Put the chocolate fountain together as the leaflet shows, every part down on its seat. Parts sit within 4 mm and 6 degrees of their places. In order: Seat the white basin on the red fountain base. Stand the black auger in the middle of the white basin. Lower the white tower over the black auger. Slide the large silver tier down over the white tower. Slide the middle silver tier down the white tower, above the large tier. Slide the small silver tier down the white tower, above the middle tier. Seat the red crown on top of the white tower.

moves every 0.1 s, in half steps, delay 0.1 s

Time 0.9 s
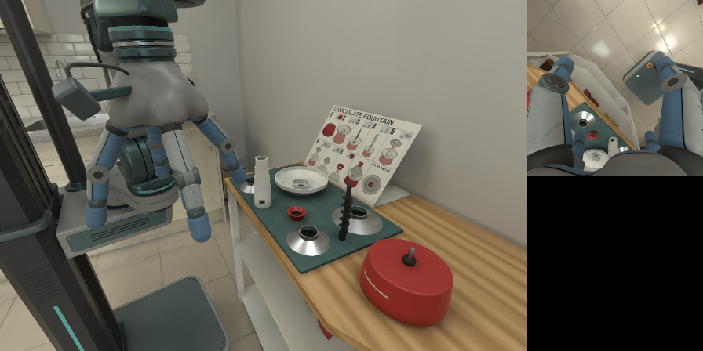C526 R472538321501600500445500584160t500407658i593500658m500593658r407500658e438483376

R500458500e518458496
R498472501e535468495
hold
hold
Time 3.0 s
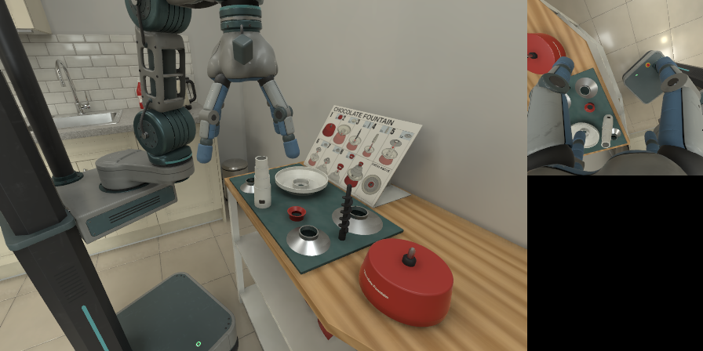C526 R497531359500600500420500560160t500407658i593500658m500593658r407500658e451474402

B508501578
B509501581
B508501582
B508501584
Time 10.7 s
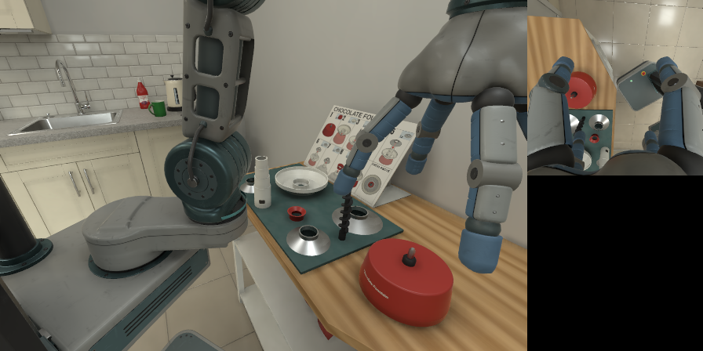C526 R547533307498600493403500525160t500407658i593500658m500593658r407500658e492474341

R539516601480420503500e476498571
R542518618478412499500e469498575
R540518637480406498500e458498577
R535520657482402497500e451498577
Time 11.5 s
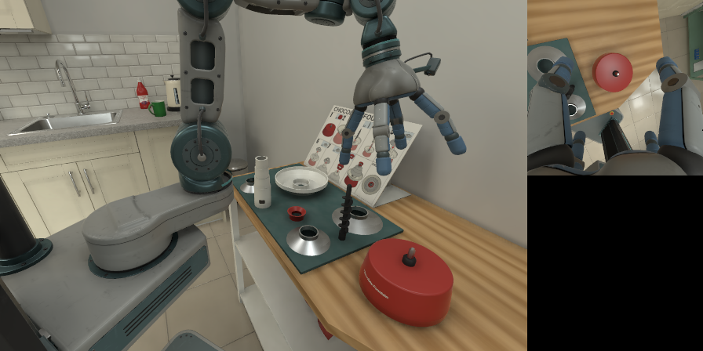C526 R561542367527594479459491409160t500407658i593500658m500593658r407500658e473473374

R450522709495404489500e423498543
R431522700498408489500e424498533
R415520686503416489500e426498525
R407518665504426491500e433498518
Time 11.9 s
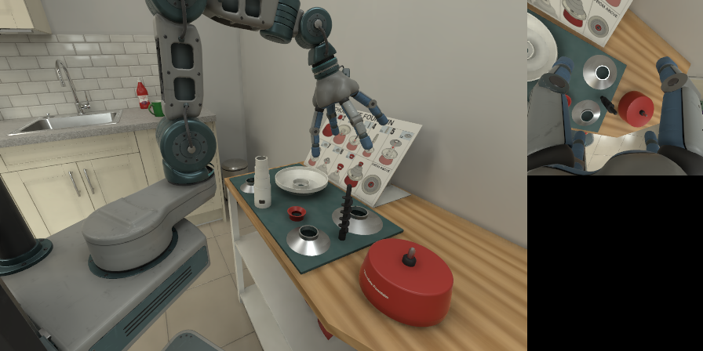C526 R552546406541591496518488402160t500407658i593500658m500593658r407500658e461473380

R405514643504434491500e441500511
R410510617505444492500e449500505
R421508589506456494500e459500502
R440506563505470497500e472500501
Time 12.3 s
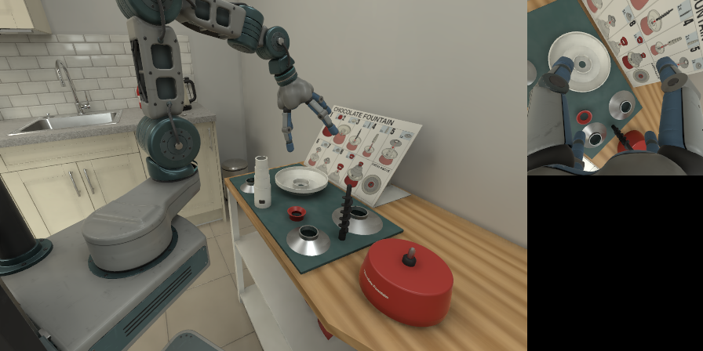C526 R531549440544587521564486425160t500407658i593500658m500593658r407500658e447473384

R462504537504482500500e484500501
R483502515503492501500
hold
R502500499
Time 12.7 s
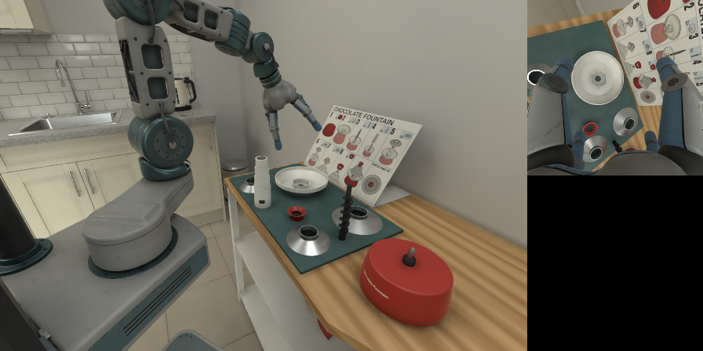C526 R524550447542587528573487432160t500407658i593500658m500593658r407500658e444473384

R502500499500500500500
hold
R505504504t500508500i492500500m500492500r508500500
R514516515497500502500t500512500i488500500m500488500r512500500
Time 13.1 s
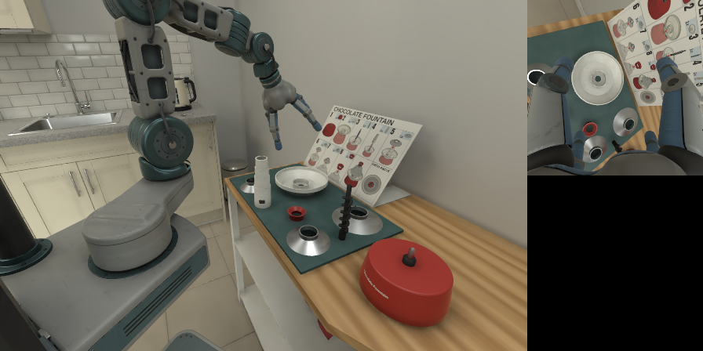C526 R524550447542586528573487433160t500407658i593500658m500593658r407500658e444473384

R525532529494498506500t500511500i489500500m500489500r511500500
R537550545488496515500t500511499i489500499m500490499r510500499
R543564551483496522500t500511500i489500500m500489500r511500500
R538582542480494529500t500511500i489500500m500489500r511500500
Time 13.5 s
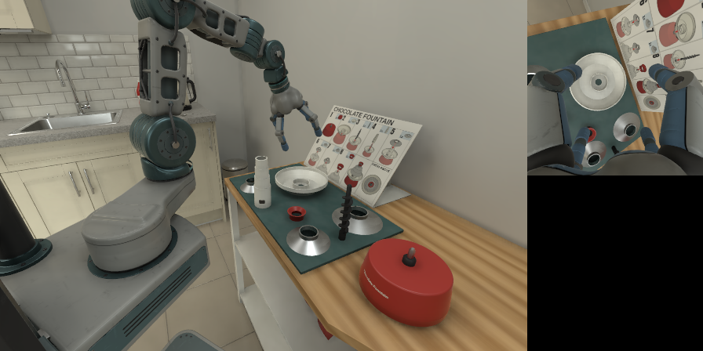C526 R529558454535591523575488435137t500423658i578500658m500579658r421500658e454474391

R529592532478494530500t500512500i488500500m500489500r511500500
R520598521478492530500t500511500i489500500m500489500r511500500
R512600516480492529500t500511500i489500500m500489500r511500500
R508600509484494527500t500512500i489500500m500489500r511500500
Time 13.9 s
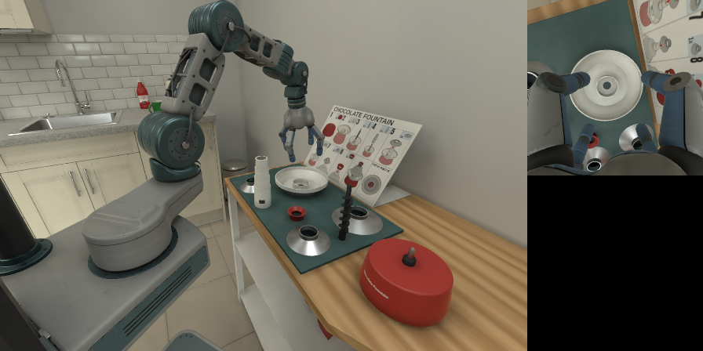C526 R534581460510599506580495440106t500439658i563500658m500564658r436500658e480488410

R505592504488496522500t500505500i489500500m500489500r511500500
R503574501493498511500t500505500i495500500m500495500r505500500
R501550502498498504500t500503500i495500500m500495500r505500500
R500524500t500505499i494500499m500494499r506500499
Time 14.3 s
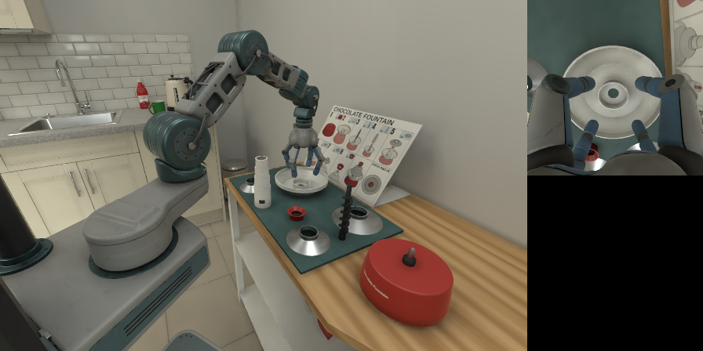C526 R535596461500600500581500442091t500446658i555500658m500555658r445500658e489497415

Rt500501500i499500500m500499500r501500500
Ri499500500m500499500r501500500
hold
Rt500502500i498500500m500498500r502500500
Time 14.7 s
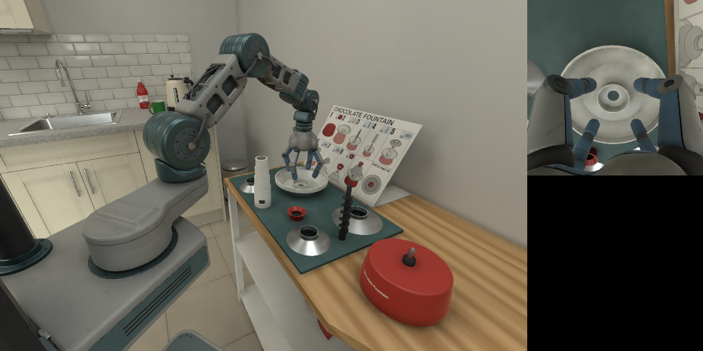C526 R535597461500600500582500442086t500448658i552500658m500553658r448500658e490498416

R500508496t500504499i494500499m500494499r506500499
R498518489t500501500i499500500m500499500r501500500
R499532487t500501500m500499500r501500500
R499542491i501500500
R498542497
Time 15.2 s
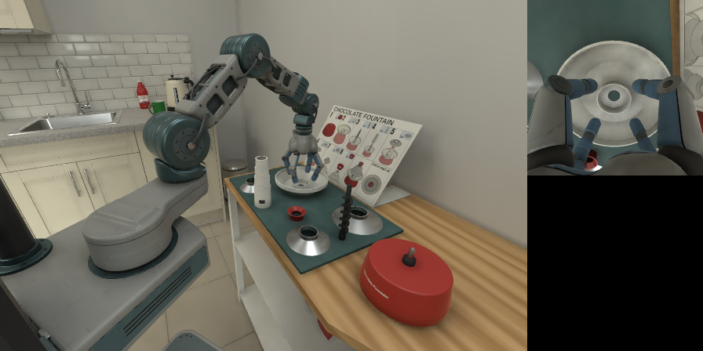C526 R535601459500600500582500442081t500450657i550500657m500550657r450500657e490499416

R499532498
R500516500
hold
hold
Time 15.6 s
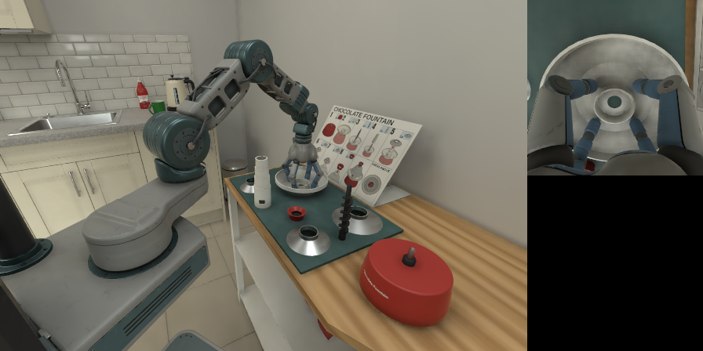C526 R535608458500600500582500442080t500450657i550500657m500550657r450500657e492502417

Rt500502500i498500500m500498500r502500500
Rt500505500i495500500m500495500r505500500
hold
Rt500505500i495500500m500495500r505500500
Rt500505500i495500500m500495500r505500500
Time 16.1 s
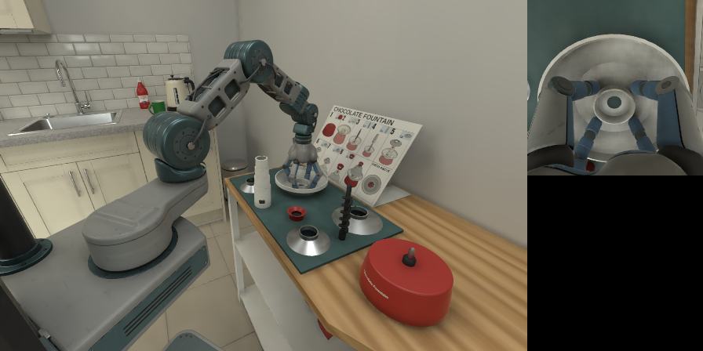C526 R535608458500600500582500442072t500455657i546500657m500546657r454500657e492502417

Rt500505500i495500500m500495500r505500500
Rt500505500i495500500m500495500r505500500
Rt500499500i495500500m500499500r499500500
Rt500502499i497500499m500497499r503500499
Rt500510497i487500496m500486496r515500496
Rt500517495i478500492m500476492r526500492
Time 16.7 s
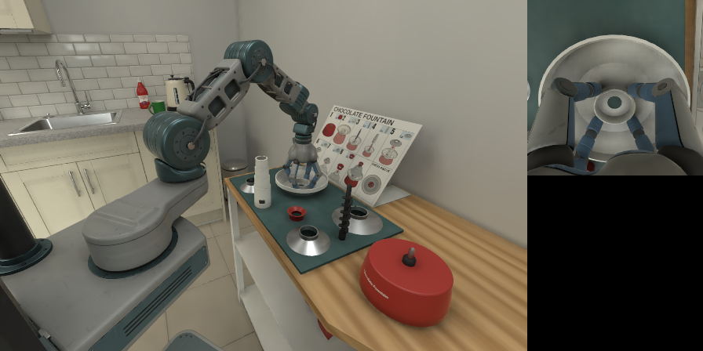C526 R535608458500600500582500442063t500459657i540500657m500541657r458500657e492502417

Rt500519493i473500489m500472489r530500489
hold
R500484500t500518494i474500490
R500462500
R501432494
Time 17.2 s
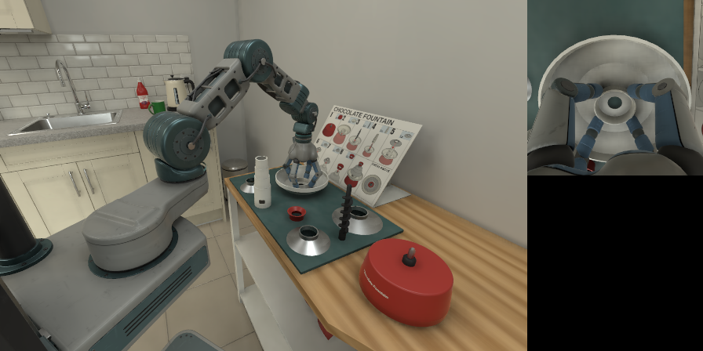C526 R535606459500600500582500442061t500461657i539500657m500540657r459500657e491501417

R503408489500502500500
R508396479500504500500
R512396467500504500500
R518402449500506500500
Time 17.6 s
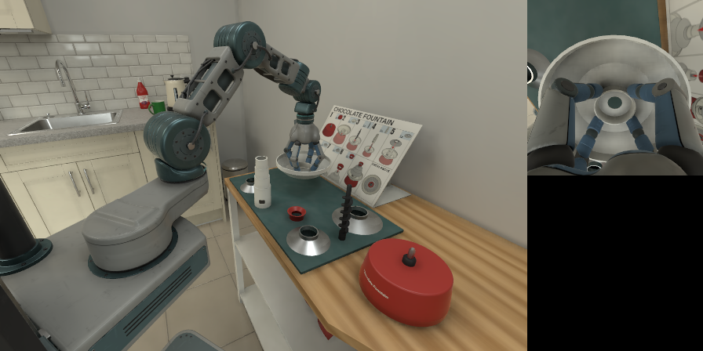C526 R536587455501600500581500441061t500461657i539500657m500540657r459500657e487493412

R521410435498506501500
R525422423498508501500
R530434416498508501500
R531448406499508503500
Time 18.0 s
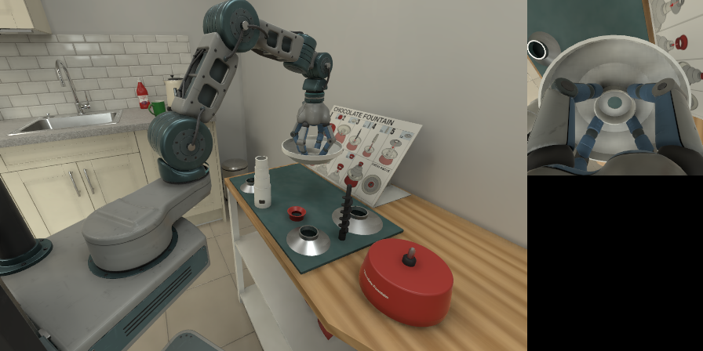C526 R540569441501600500578500437061t500461657i539500657m500540657r459500657e484485402

R533458402501508502500
R535468396500508500500
R536474395498506501500
R536482395498508501500
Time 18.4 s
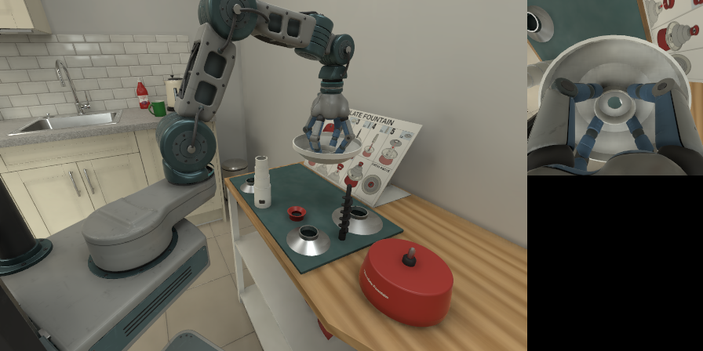C526 R548561420500600501574500433061t500461657i539500657m500540657r459500657e484480390

R536490395498508501500
R535494394499508498500
R535494394500508500500m499472490
R535496394500508500500m499472490
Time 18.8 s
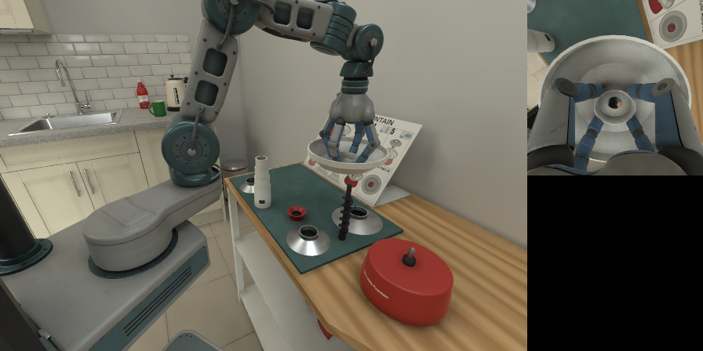C526 R555559398500600500570500429061t500461657i539500657m500540657r459500657e486478381

R535498394498508501500m499472489
R535498394498508501500m499472489
R535498394500508500500m499472489
R537504393499508498500m499472489
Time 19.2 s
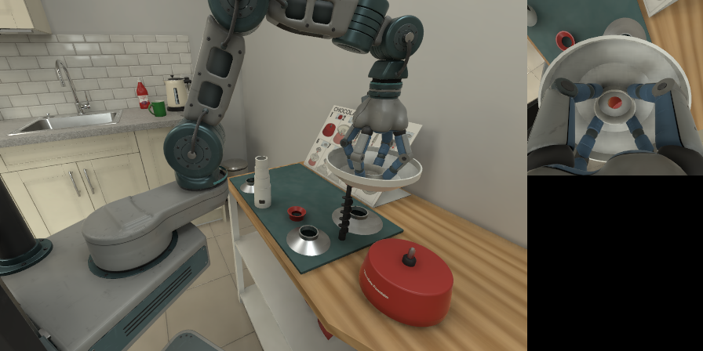C526 R563558376499600500566501425061t500461657i539500657m500540657r459500657e492478373

R535512394499506498500m499472489
R534524399499506498500m498472489
R533540405500506500500m498472489
R525558423m498472489
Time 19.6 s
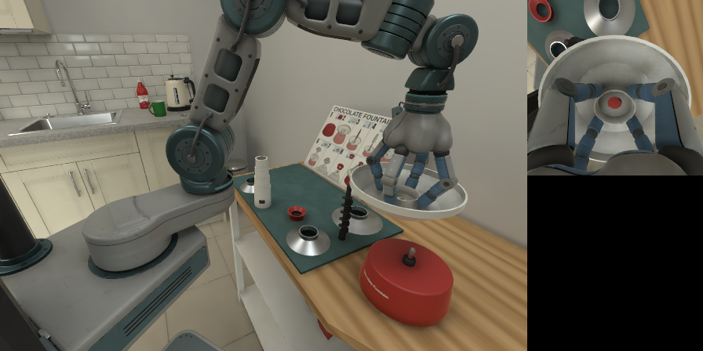C526 R570562354500600500563500422061t500461657i539500657m500540657r459500657e499480363

R519574444m498472489
R511572468499502498500m498472489
R504558488m498472489
R500534500m498472489
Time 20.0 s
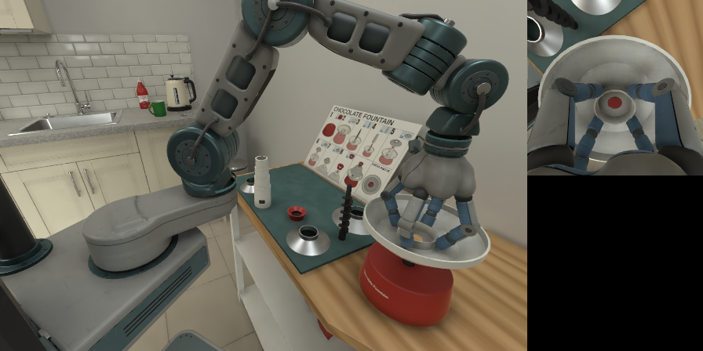C526 R574577343500600500561500421061t500461657i539500657m500540657r459500657e508484356

R499512503m498472489
Rm498472489
Rm498472489
Rm498472489
R500502500m498472489
R499514498m498472489
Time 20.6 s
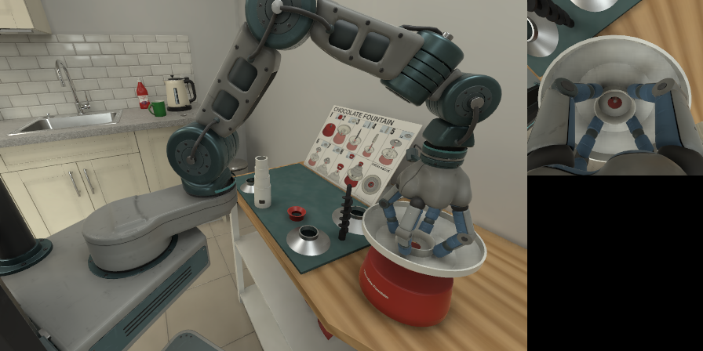C526 R574580343500600500561500421061t500461657i539500657m500540657r459500657e509485356

R499526498m498472489
R499530498m498472489
R499528498t500517495m498472489r529500488
R499524498m498472489
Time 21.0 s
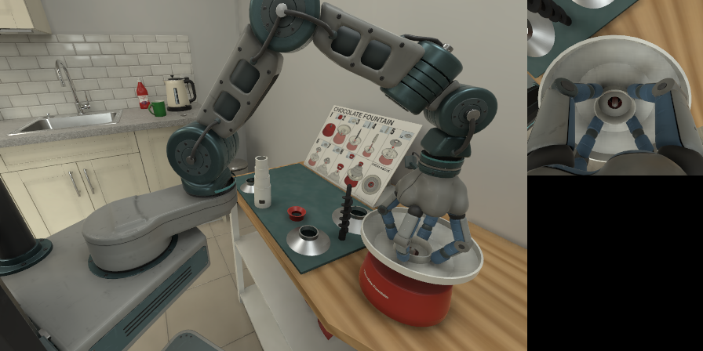C526 R574584343500600500561500421061t500461657i539500657m500540657r459500657e511486356

R500522500m498472489
R500520500m497472489
R500516500m497472489
R500508500m497472489
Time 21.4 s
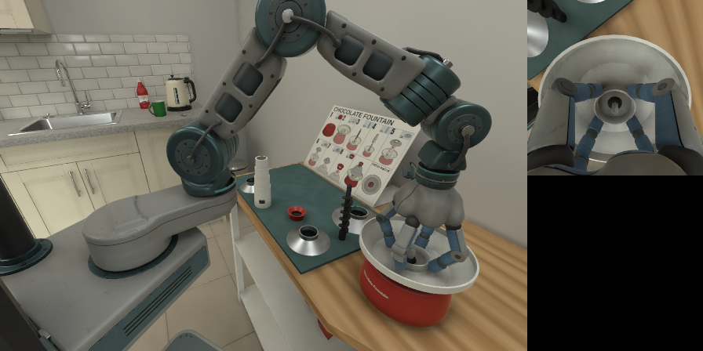C526 R574590343500600500561500421061t500460657i539500657m500540657r459500657e513488356

Rm497472490r529500489
Rm497472490
Rm497472490
Rt500516496i477500492m497475491r526500491
Rt500507498i489500497m499488497r512500497
Rt500499500i501500500m500501500r499500500
R500498500t500497500i503500500m500503500r497500500
Rt500496500i504500500m500504500r496500500
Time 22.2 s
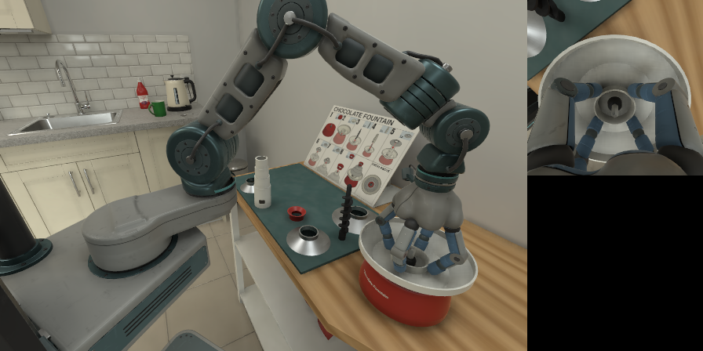C526 R574590343500600500561500421065t500458657i541500657m500542657r457500657e513488356

R500484500t500493500i508500500m500507500r494500500
R500468500
R497448502498500492500
R494434506497498480500
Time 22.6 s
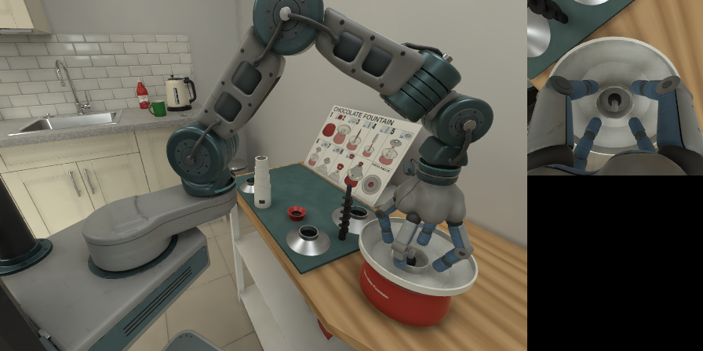C526 R574586343501600500561499421077t500452657i548500657m500548657r452500657e512487356

R490428511496498470500
R488432515493498466500
R485442521494498464500
R482446528494496464500
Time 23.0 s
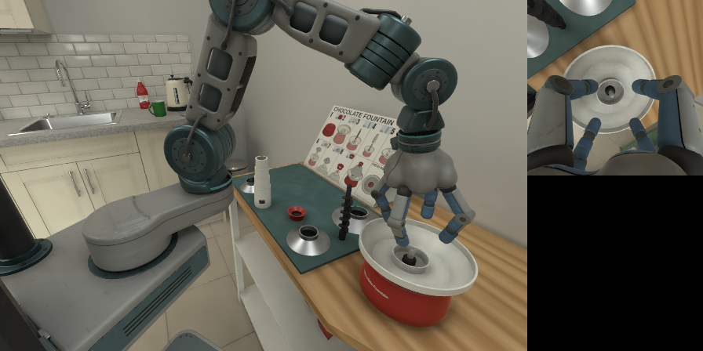C526 R572572345523597496560483422078t500451657i549500657m500549657r451500657e496479361

R477450535494496464500
R473456545495496465500
R464462560498496473500
R457466576501496483500
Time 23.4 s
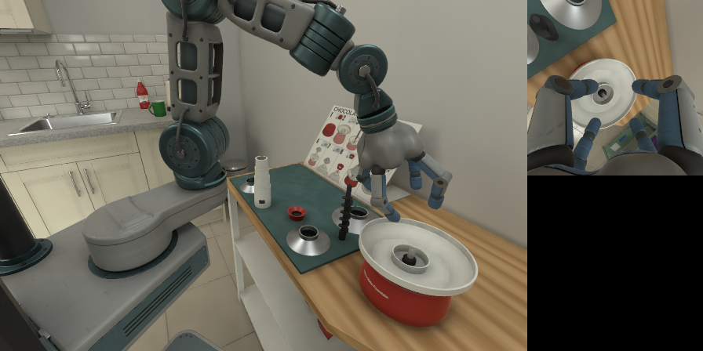C526 R568562354547588494556465425078t500451657i549500657m500549657r451500657e476474369

R452472586501496490500
R451480591501494494500
R450492590501494497500
R454506585501496497500
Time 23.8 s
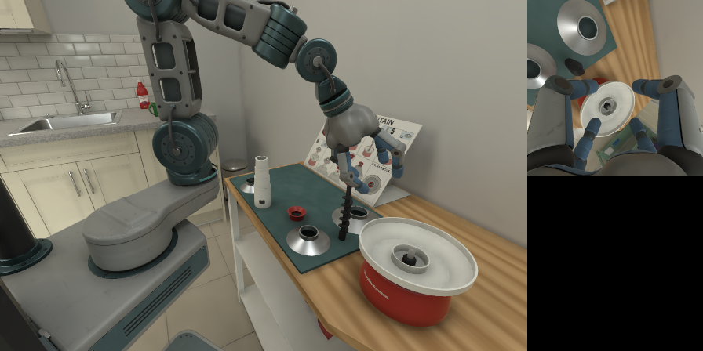C526 R557556374554584497556462427078t500451657i549500657m500549657r451500657e455473377

R466524563
R482536532
R496530509
R500514500
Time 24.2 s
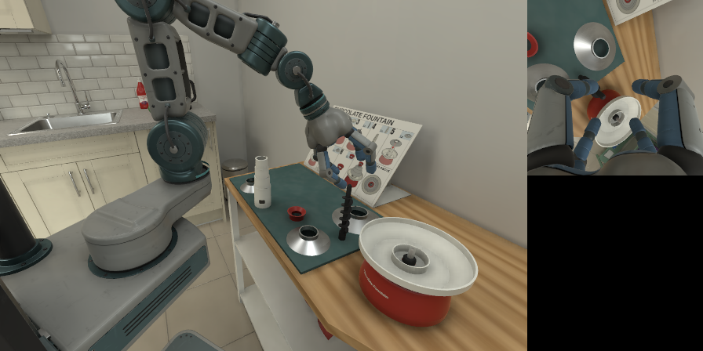C526 R552561382554584498556461427078t500451657i549500657m500549657r451500657e453473378

hold
hold
hold
hold
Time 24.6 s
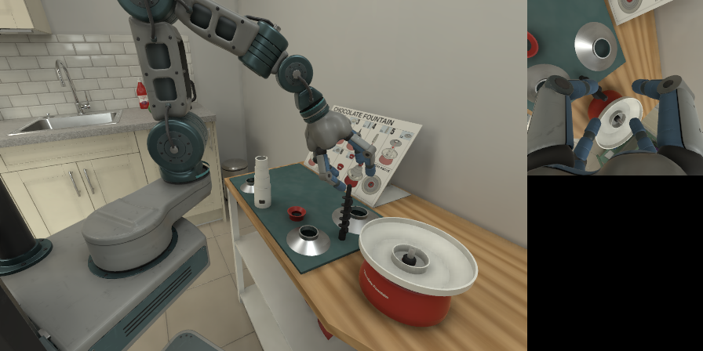C526 R552562382555584498556461427078t500451657i549500657m500549657r451500657e453473378

R500512500t500502500i498500500m500498500r502500500
R502528499t500511500i489500500m500488500r512500500
R502542499
R500546500t500511500i489500500m500488500r512500500
R498538501t500511500i489500500m500488500r512500500
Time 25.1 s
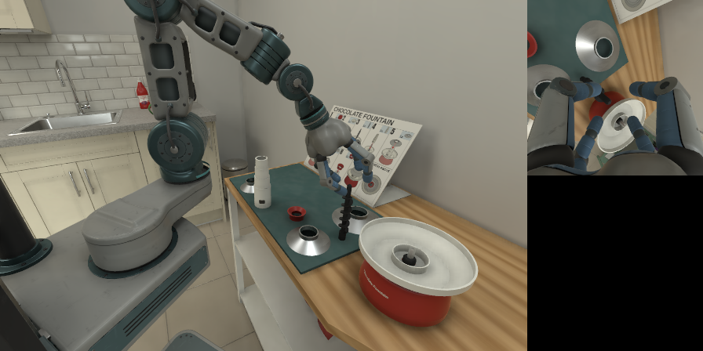C526 R552567382554584498556461427062t500460657i541500657m500541657r459500657e457473378

R500526500t500511500i489500500m500488500r512500500
R500512500t500511500i489500500m500488500r512500500
Rt500504500i491500500m500495500r505500500
Rt500504500i496500500m500495500r505500500
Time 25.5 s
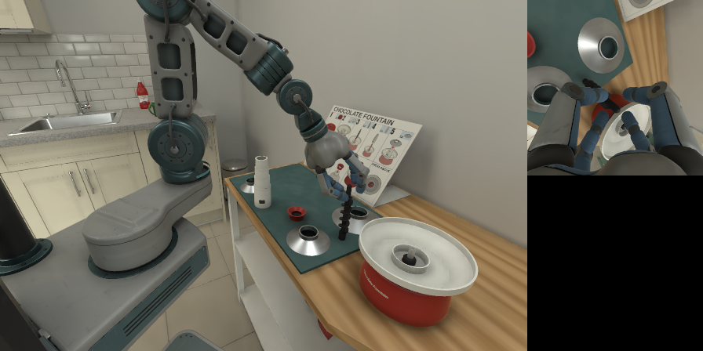C526 R552573382554584498556461427035t500473657i529500657m500527657r473500658e461473379

Rt500500501i501500500m500499500r501500500
Rt500505498i494500497m500492497r508500497
Rt500505500i496500500m500495500r505500500
Ri497500501
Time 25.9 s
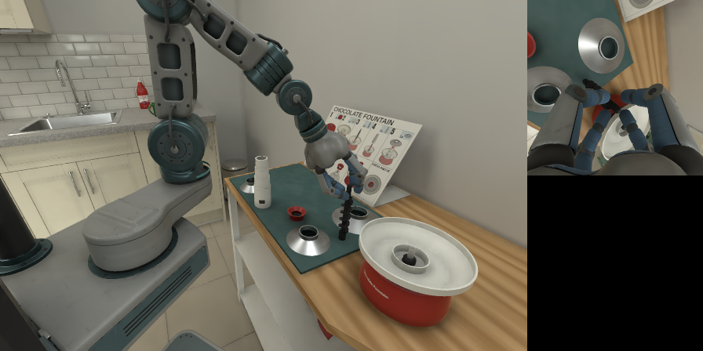C526 R552573383554584498556461427027t500476657i525500657m500523657r477500657e461473379

Rt500503501i499500502m500498501r502500501
Rt500504501i497500501m500496501r504500501
Rt500505500i495500500m500496500r505500500
Rt500505500i495500500m500495500r505500500
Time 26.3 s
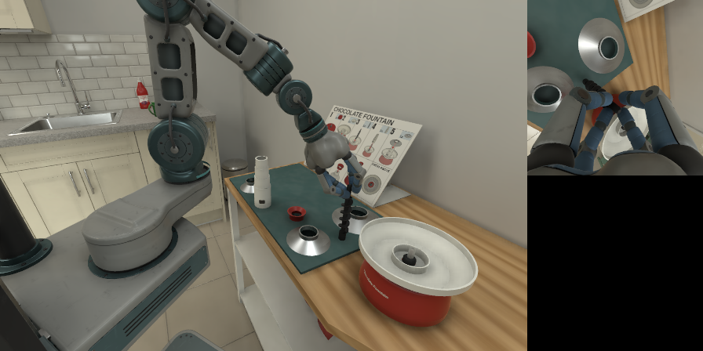C526 R552573383554584498556461427017t500482658i521500658m500518657r482500658e461473379

Rt500506500i495500500m500495500r506500500
Rt500501500i495500500m500499500r501500500
Rt500503498i497500498m500496498r504500498
Rt500508495i490500494m500488493r511500493
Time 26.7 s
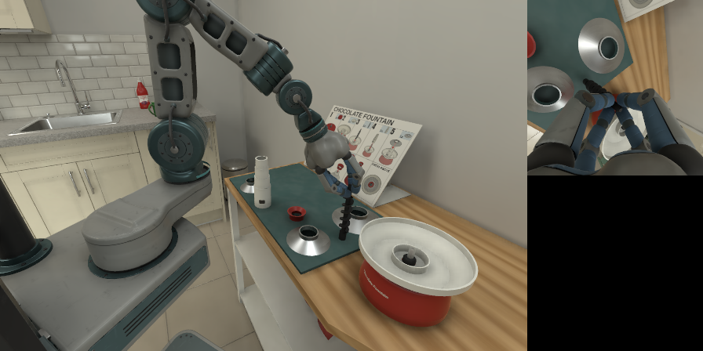C526 R552573382555584498556461427011t500485659i516500658m500516659r486500659e461473379

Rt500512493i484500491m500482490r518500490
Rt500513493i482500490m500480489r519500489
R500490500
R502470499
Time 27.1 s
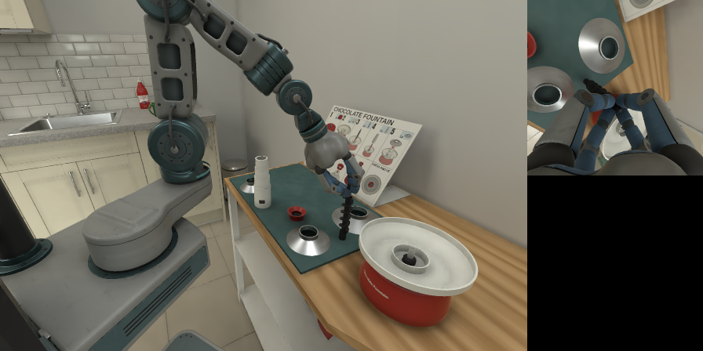C526 R552573383554584498556462427008t500487657i515500657m500514657r487500657e460473379

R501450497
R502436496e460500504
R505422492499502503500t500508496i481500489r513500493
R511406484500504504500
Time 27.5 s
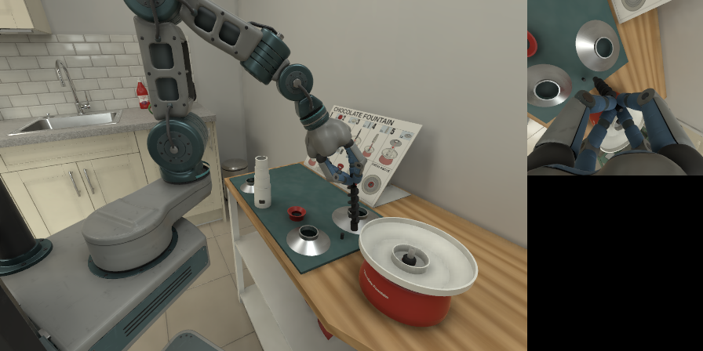C526 R552562382554584498556462427005t500491655i517500658m500515658r492500655e453473379

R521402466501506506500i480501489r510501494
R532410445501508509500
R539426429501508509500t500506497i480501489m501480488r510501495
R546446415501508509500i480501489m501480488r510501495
